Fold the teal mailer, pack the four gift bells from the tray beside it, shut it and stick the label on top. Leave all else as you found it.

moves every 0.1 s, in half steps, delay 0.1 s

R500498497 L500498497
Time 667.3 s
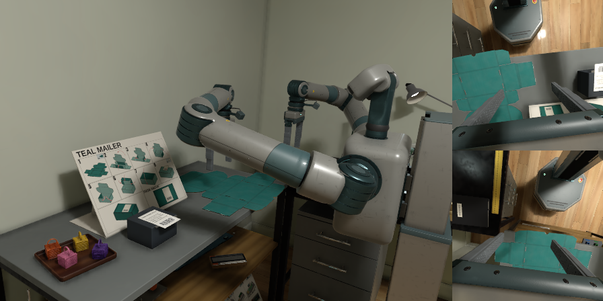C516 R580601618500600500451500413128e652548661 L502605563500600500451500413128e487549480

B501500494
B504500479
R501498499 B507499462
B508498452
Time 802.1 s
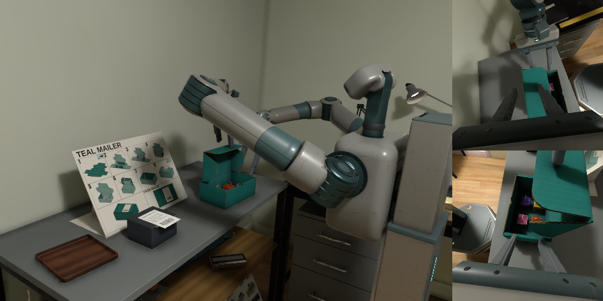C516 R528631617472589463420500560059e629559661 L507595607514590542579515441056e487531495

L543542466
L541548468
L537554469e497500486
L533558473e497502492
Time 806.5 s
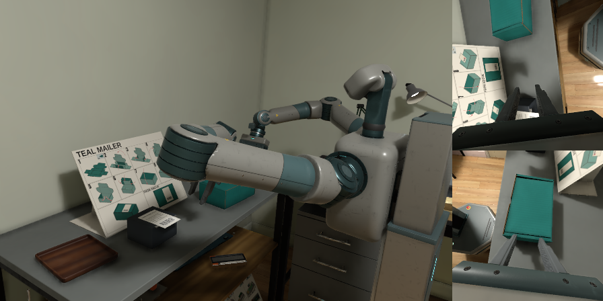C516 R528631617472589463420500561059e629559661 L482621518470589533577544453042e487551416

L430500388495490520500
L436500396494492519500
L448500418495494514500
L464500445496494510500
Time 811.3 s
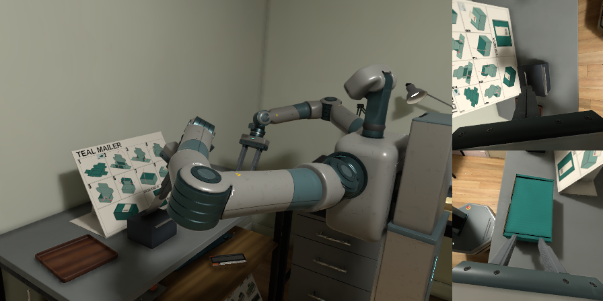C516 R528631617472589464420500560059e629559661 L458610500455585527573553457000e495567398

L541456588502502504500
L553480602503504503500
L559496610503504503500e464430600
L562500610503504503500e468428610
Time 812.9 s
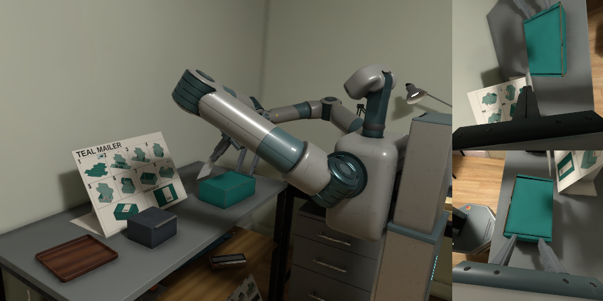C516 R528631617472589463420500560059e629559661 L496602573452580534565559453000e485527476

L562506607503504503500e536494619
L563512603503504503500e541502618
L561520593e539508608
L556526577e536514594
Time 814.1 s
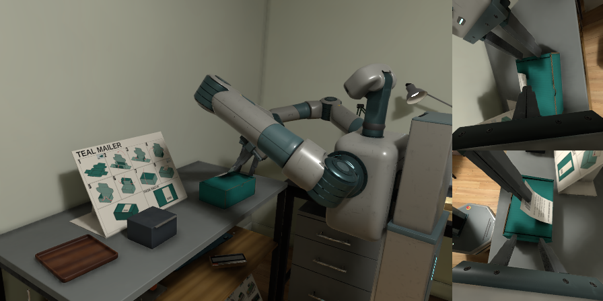C516 R528631617472589463420500560059e629558661 L518619596451579537563562453000e496532515

L515542487e501520517
L508534491e500518514
L505518494e502508507
Le500504503
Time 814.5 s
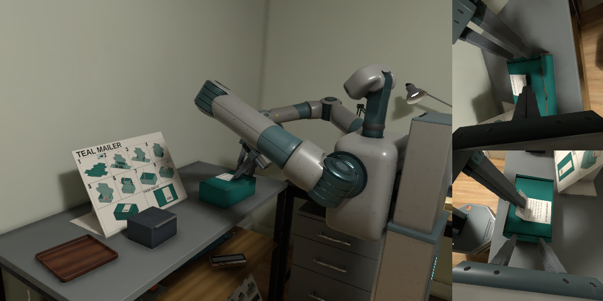C516 R528631617472589463420500560059e629559661 L520626594451579537563562453000e496536519

hold
hold
L497494500499500499514
L494488503
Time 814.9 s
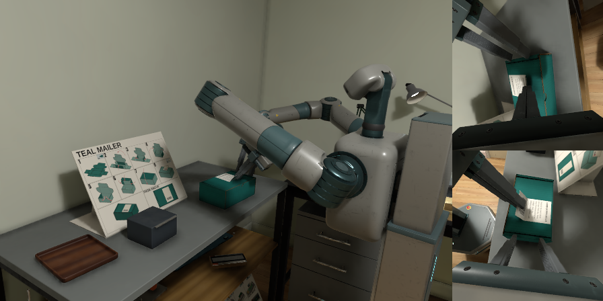C516 R528631617472589463420500560059e629559661 L520627594450578537563562453000e496537519

L493488504
L496492502
L505492494
L515486487
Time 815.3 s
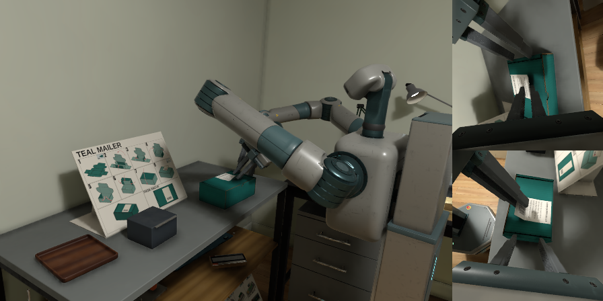C516 R528631617472589463420500560059e629559661 L520625595451579537563562453014e496536519

L523482481
L528482476
L521476484
L505474494
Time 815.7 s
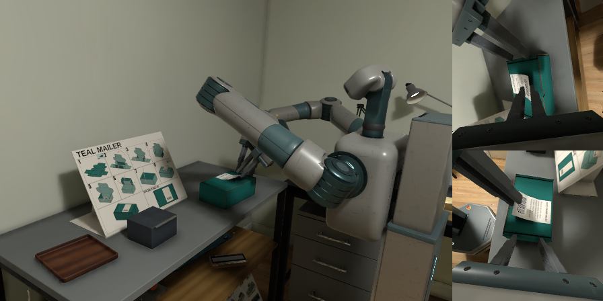C516 R528631617472589463420500560059e629559661 L524622592451579537563562453014e497533518

L486478509
L472492518
L468520522e489518500
L471544522e488532510
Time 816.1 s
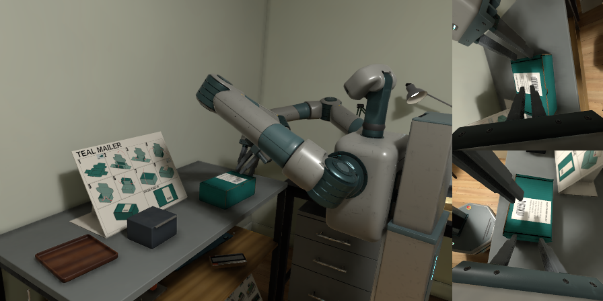C516 R528631617472589463420500560059e629559661 L522619593451579537563562453014e497532517

L476550516e488534513
L483542512e489532512
L489532506e492524509
L496526504e493520507
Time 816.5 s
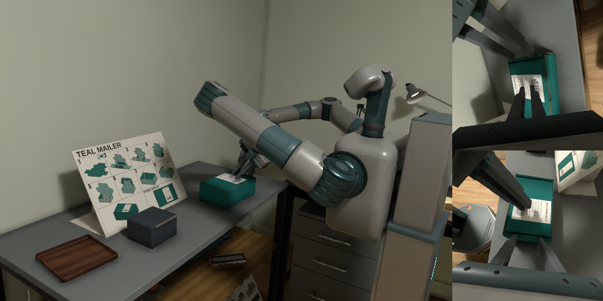C516 R528631617472589463420500560059e629559661 L518627596451579537563561452014e495537519

Le496512504
L500510500
L497498500
L493486504
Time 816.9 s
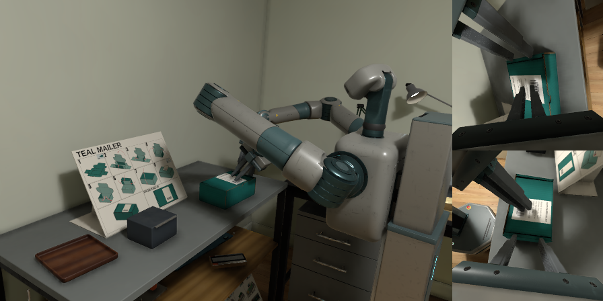C516 R528631617472589463420500560059e629559661 L518628596450578537563562453013e495538519

L476478516
L461478530
L461496527
L472514518
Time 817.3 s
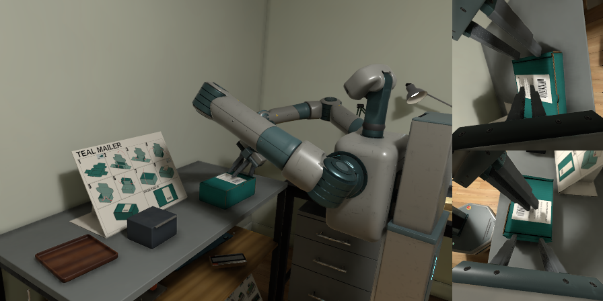C516 R528631617472589463420500560059e629559661 L513625600451579537563561452014e495538518

L486524509
L494524503
L499516501
L499510501e500502503
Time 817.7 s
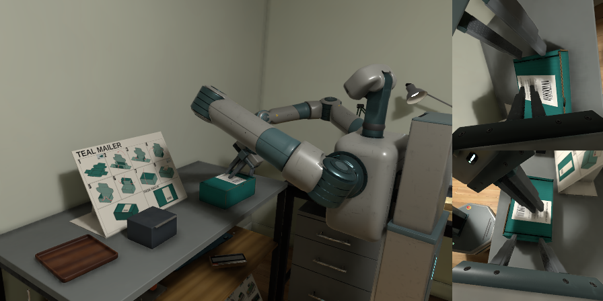C516 R528631617472589463420500560059e629559661 L511628601451579537563562453013e493540518

L496498502e501494499
L492486506e501488493
L474478519e497492489
L457478531e494498489
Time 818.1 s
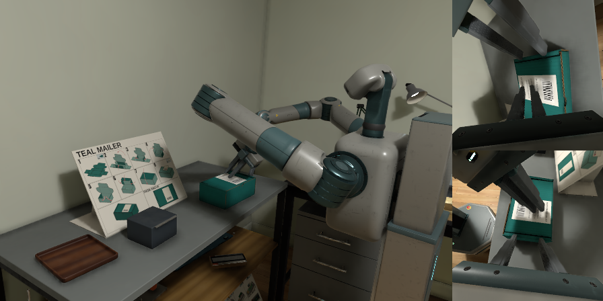C516 R528631617472589463420500560059e629559661 L510627602451579537563561452014e494539518

L459494530
L471514519
L486526509
L494524503
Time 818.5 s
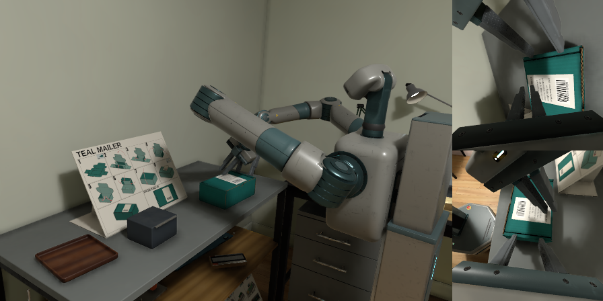C516 R528631617472589463420500560059e629559661 L504626607451579537563561452014e493540517

L499516501
hold
hold
L500500500
R503528500 L497484497500500497519
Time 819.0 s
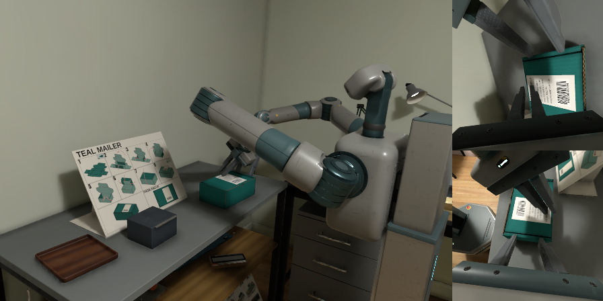C516 R528631617472589463420500560059e629559661 L504627607450578537563562453013e493542518

R503518500 L494456480
R506502503506502497509 L490432455501500499540e492450444
R513476515 L482418428501500501531e486442418
R526446530506502497521 L479420409500500500530e480446402
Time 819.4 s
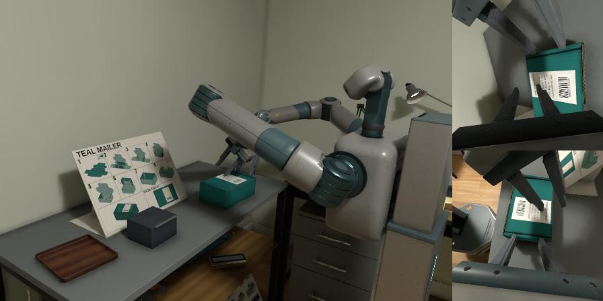C516 R528631617473589463420500560062e629558661 L503622604451579537563561453061e492538513

R540420548 L478426400e478456395
R553416563503500500512 L480432404500500500510
R557426570 L485450426
R553434569500500500505 L488468451
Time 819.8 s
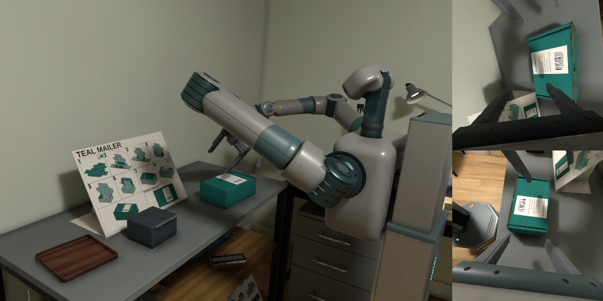C516 R534620625473590466421499561095e637554661 L499608588451579538563562453100e489528495

R541452552 L494484475
R528466534
R515482516
hold
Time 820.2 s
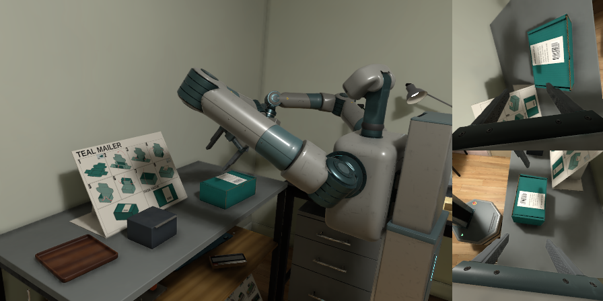C516 R542611635473590465421499561100e646553662 L498604582451579537563562453100e488526487

L500500497
hold
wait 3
R500498494 L500500494
L501500493
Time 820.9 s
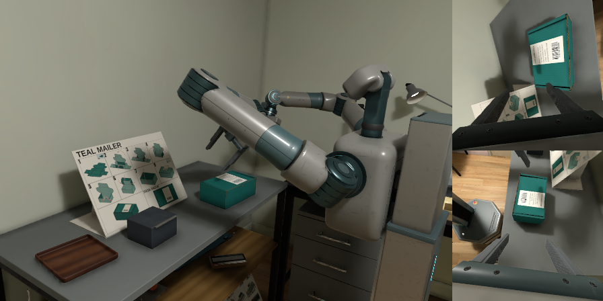C516 R543610637473590466421500561100e646553662 L497604582451579537563561453100e488526487

hold
hold
hold
hold
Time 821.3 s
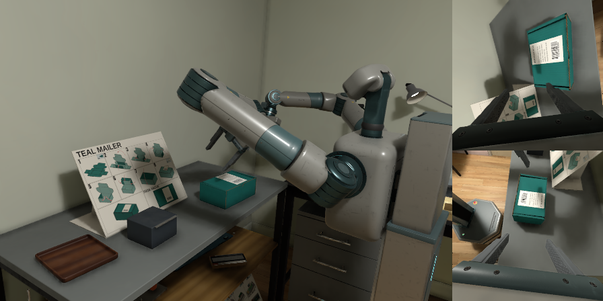C516 R543610636473590466421500561100e646553662 L497604581451579537563561453100e488526487

hold
L500498497
hold
hold
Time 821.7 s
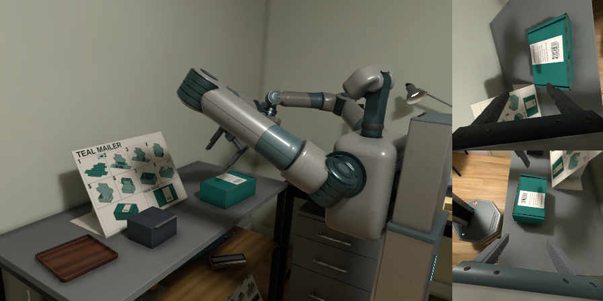C516 R543610636473590466421500561100e646553662 L497604581451579537563561453100e488526487

hold
hold
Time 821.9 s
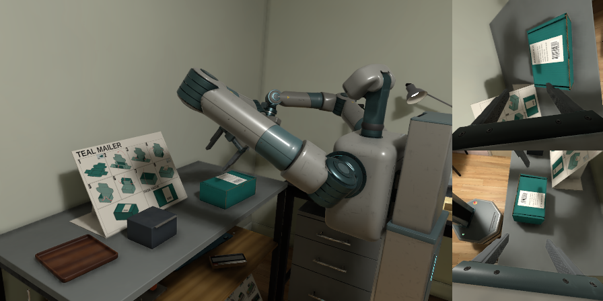C516 R543610636473590466421500561100e646553662 L497604581451579537563561453100e488526487

hold
hold
hold
hold
hold
R500498497
done
